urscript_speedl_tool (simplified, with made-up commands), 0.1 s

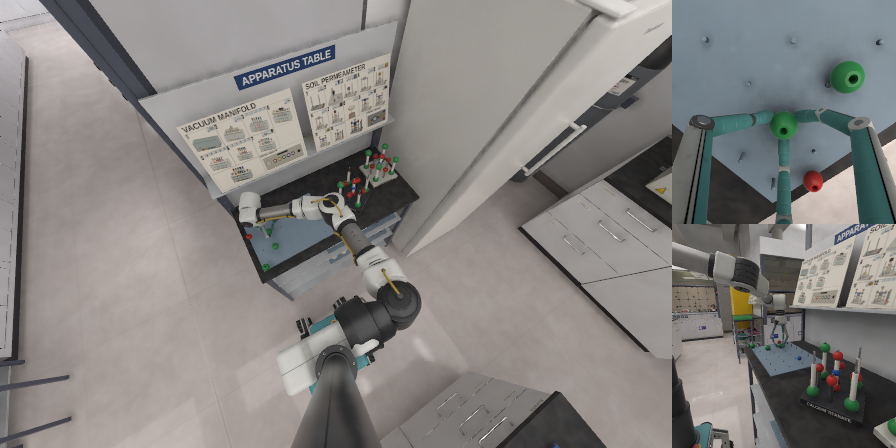R -356 1084 485, 0 100 0, -65 0 -76, 29, tips 0 -21 199, 17 11 199, -19 11 199. Base. Camera 1110, 0 90 44, 100 0 0

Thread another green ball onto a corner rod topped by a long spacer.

speedl(in_tool([0.008, -0.007, -0.103, 0.00, 0.00, 0.00]), a=5)
rq_move(235)
set_thumb([0.000, 0.000, 0.000])
set_index([0.000, 0.000, 0.000])
set_middle([0.000, 0.000, 0.000])
set_base([0.000, 0.000, 0.00])
